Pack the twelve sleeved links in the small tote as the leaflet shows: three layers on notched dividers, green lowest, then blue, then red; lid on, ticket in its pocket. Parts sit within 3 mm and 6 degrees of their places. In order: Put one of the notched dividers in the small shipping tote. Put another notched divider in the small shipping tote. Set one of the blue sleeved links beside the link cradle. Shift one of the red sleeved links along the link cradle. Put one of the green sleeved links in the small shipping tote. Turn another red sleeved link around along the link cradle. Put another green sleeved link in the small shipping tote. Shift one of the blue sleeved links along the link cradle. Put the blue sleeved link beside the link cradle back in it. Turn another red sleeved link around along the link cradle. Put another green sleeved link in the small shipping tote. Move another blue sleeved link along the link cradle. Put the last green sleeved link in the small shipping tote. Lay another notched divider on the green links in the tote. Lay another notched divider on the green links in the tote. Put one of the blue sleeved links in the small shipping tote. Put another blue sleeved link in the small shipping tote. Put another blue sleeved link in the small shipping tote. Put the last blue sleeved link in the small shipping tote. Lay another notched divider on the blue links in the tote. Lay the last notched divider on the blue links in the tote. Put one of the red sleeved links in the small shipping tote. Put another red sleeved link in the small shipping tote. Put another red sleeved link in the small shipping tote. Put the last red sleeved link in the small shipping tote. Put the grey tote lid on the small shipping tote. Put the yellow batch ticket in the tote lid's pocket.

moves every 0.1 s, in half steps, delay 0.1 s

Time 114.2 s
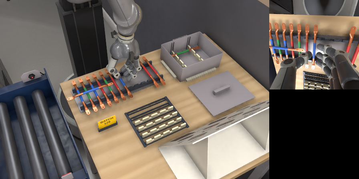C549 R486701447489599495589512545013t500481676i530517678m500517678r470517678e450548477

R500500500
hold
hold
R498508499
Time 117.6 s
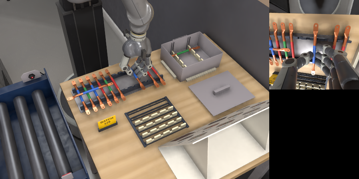C549 R499703453490599495589511545004t500486675i530513678m500513678r470513678e459550477

R500500500
hold
hold
R500508500501500498500
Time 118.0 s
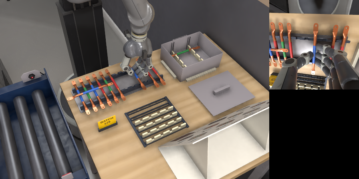C549 R499704454491599496589510545004t500486675i530513678m500513678r470513678e459550476

R500516500501500496500
R499520497
R499516497
R500510500
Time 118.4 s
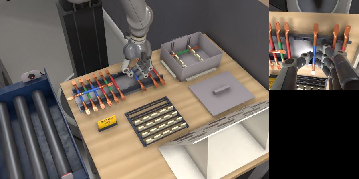C549 R499707453492600496589509545004t500486675i530513678m500513678r470513678e459552474

Rt500509496i500494498m500494498r500494498
Rt500503499i500498499m500498499r500498499
Rt500499500i500501500m500501500r500501500
Rt500498500i500502500m500502500r500502500
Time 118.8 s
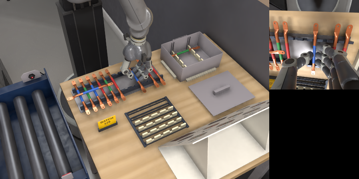C549 R499708453492600496589509545004t500486675i530513678m500513678r470513678e459553474

Rt500498500i500502500m500502500r500502500
hold
Rr500501500
hold
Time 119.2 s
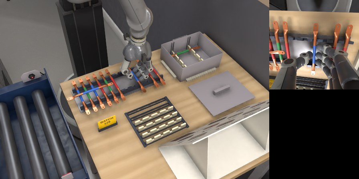C549 R499708453492600496589509545009t500483675i530516678m500516678r470516678e459553474

hold
R500490500
R500480500
R500470500t500499500e482484511
R494466498500506500500m500501500e477480514
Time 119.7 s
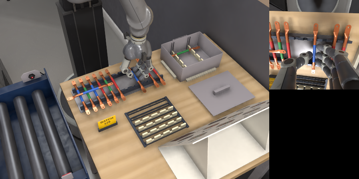C549 R499706453492600496589509545009t500483675i530516678m500516678r470516678e458551475

R480464490500522500500t500498500i500501500e472476516
R464466482500538500500e468478515
R446472471499554502500r500501500
R434478464501566503500
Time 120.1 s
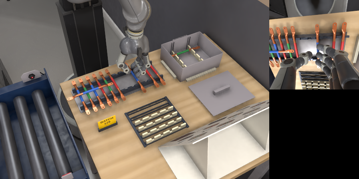C549 R495698451492600497595509530011t500482675i530516678m500516678r470516678e452546478

R430482461502570501500
R428488461501572503500
R427492460501572503500
R428496461499570502500
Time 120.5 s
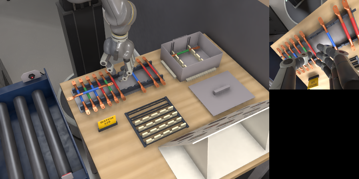C549 R480694443490600502597510478012t500481675i530517678m500517678r470517678e445544480

R428500461499572502500
R428506463502570501500
R433512466502564501500
R443518469501556503500e472520483
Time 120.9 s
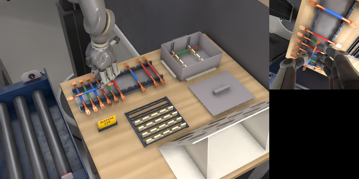C549 R464694435492599508571511430012t500481675i530517678m500517678r470517678e438545479

R462524480499538502500e481522481
R478524489500520500500
R491514495500508500500
hold
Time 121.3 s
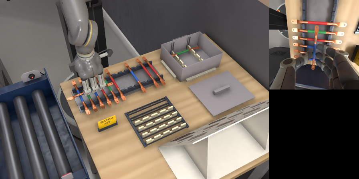C549 R455699430495599511546512412012t500481675i530517678m500517678r470517678e434550475

hold
R500500500
R500502500
R500508500500502500500
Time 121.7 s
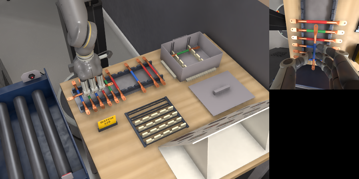C549 R454699430495599511545512412012t500481675i530517678m500517678r470517678e434550475

R499516502
R499520502
R499520502
R499518502
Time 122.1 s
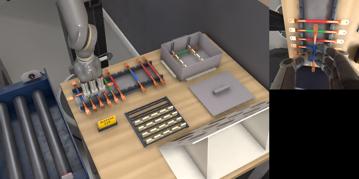C549 R454702430495599511544512411012t500481675i530517678m500517678r470517678e434552473

R500516500
R500510500
hold
hold
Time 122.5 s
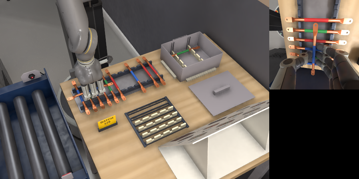C549 R454706430495599511544512411012t500481675i530517678m500517678r470517678e434554471

Rt500503500i500496500m500496500r500496500
Rt500504500i500495500m500495500r500495500
hold
Rt500499500i500495500m500495500r500495500
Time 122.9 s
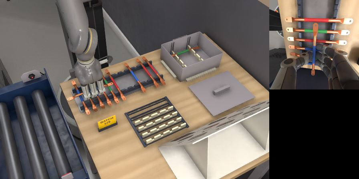C549 R454706430495599511544512411007t500483676i530514678m500514678r470514678e434554471

Rt500503499i500499499m500499499r500499499
Rt500509496i500496498m500496498r500496498
Rt500515493i500495497m500495497r500495497
Rt500515493i500494497m500494497r500494497
Rt500514494i500493497m500493497r500493497
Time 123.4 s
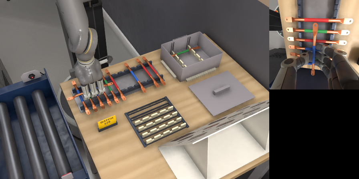C549 R454706430495599511544512411005t500484675i530512678m500512678r470512678e434554471

hold
hold
R500490500
R502482501
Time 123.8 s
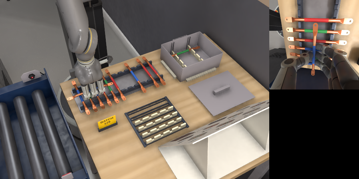C549 R454706430495599511544512411004t500485675i530512677m500512677r470512677e434554471

R506474502500506500500
R513472506500516500500
R525472514500530500500
R538476520502546501500
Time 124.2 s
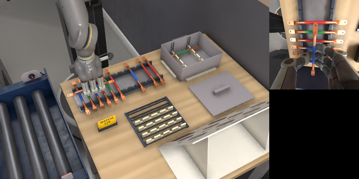C549 R456701431495599511539512409004t500485675i530512677m500512677r470512677e435551474

R547482525502558501500
R554486528502566501500
R554492529502568501500
R556496528501568498500
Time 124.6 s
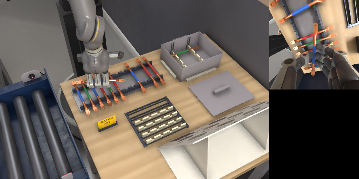C549 R466696436500599513498513401004t500485675i530512677m500512677r470512677e441546478

R556500530501568498500
R554502529503568499500
R554508529503568499500
R554514529501566498500
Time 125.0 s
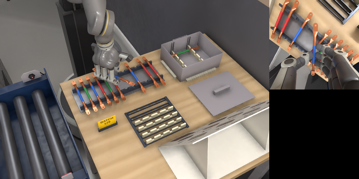C549 R478696443507599512448514416004t500485675i530512677m500512677r470512677e449544481

R548518528500560500500e532500506
R543522524500550500500
R529526515501534498500
R515524507499520497500
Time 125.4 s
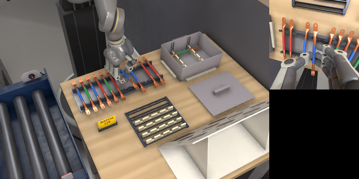C549 R489700449512599508416514447004t500485675i530512677m500512677r470512677e457544482

R505514504
R501504503500502500500
hold
hold
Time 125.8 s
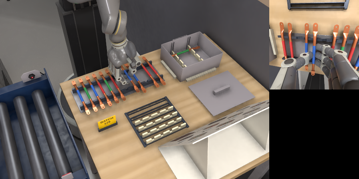C549 R491704450513599507412515456004t500485675i530512677m500512677r470512677e459546480

R500508500
R500516500
R502520501
R501516498498500499500
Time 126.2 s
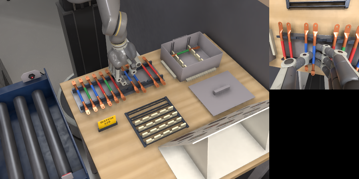C549 R491706450513599507412515456004t500485675i530512677m500512677r470512677e459547479

R500510500
Rt500510496i500495498m500494498r500495498
Rt500503499i500498499m500498499r500498499
Rt500499500i500501500m500501500r500501500
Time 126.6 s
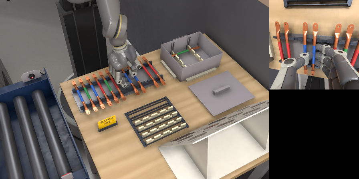C549 R491708450513599506412515456004t500485675i530512677m500512678r470513678e460549477

Rt500498500i500502500m500502500r500502500
Ri500501500r500501500
hold
hold
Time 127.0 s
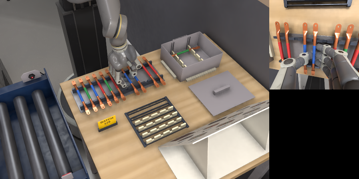C549 R491708450513599506412515456008t500483675i530514678m500514678r470514678e460549478

R500492500
R498482499
R496474499t500501500i500501500m500501500r500501500
R494472498499500504500t500500501i500502500
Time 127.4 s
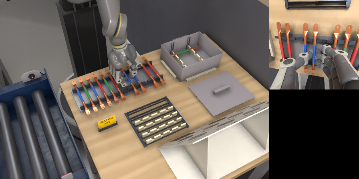C549 R491706449513599506412515455009t500483675i530514678m500514678r470514678e459548479

R482474492493500515500t500499500m500502500r500502500
R469478486488500526500t500499500e561480545
R462484480485500533500t500499500e576490545
R459494479482500536500e587502542
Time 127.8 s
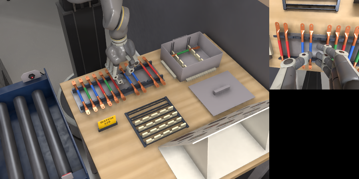C549 R487701448504600501411504455010t500482675i530516678m500516678r470516678e465543486

R468504482484500531500e577512528
R481512488490500520500e560518515
R490512493494500511500e537516508
Re517508505
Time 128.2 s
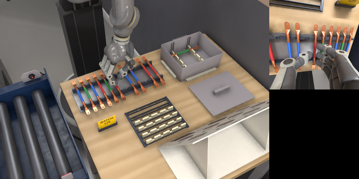C549 R480701444484598491412481456011t500482675i530516678m500516678r470516678e480544492

hold
hold
R498508499
R496516499
